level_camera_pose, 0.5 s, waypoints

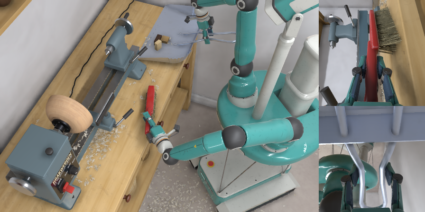R 252 1370 1393, 32 94 -12, 36 0 93, 53. L -69 1380 899, -46 6 89, -1 100 -7, 21. Camera 1440, -1 82 57, 100 1 0
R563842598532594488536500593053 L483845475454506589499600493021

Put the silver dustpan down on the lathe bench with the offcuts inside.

R563842598532594488535500594087 L483846475454506589499600493055
